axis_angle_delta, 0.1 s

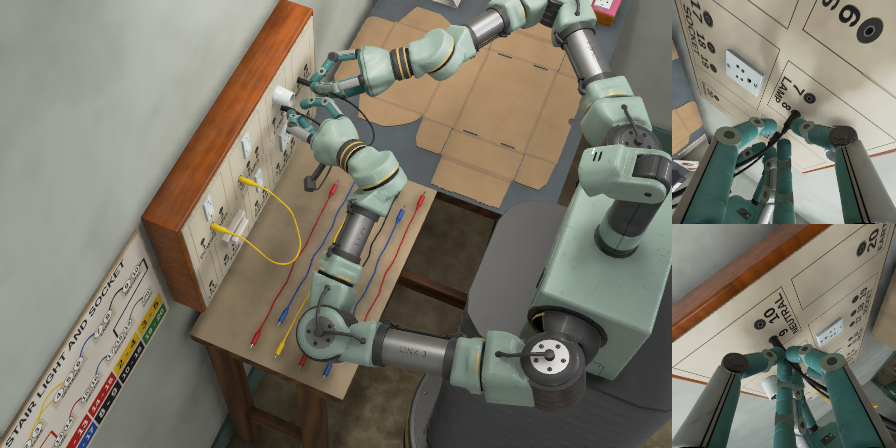R 621 -173 350, 84 47 -27, -54 73 -42, 2, tips 0 -7 145, 9 6 145, -8 6 145. L 619 -95 350, 85 -45 -27, 52 74 42, 19, tips 0 18 147, 15 -9 146, -15 -9 147. Base. Camera 155 766 1660, 20 -45 -87, -91 -41 0

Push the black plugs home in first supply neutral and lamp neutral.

right position: 1.4 -0.1 0.0; rotation: -0.70 0.16 -0.69 0.2; gripper: 0.0; thumb: 0.0 0.3 -0.1; index: -0.5 -0.3 -0.3; middle: 0.4 -0.3 -0.3
left position: 0.1 0.0 0.0; rotation: -0.09 0.99 0.06 0.1; gripper: 2.0; thumb: 0.0 0.0 0.0; index: 0.0 0.0 0.0; middle: 0.0 0.0 0.0
base: 0.0 0.0 0.0
